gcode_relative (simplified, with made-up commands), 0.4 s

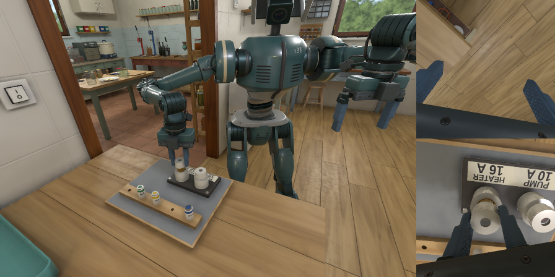R 361 -396 97, 0 0 -100, 20 98 0, 35. L 472 88 258, 0 0 -100, 0 100 0, 110. Base. Camera 900 -312 478, -88 2 -48, 5 100 -4

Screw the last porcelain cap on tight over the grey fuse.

T1 G91 G1 X-0.3 Y0.9 Z2.0 A0.0 B0.0 C0.0 S0.0
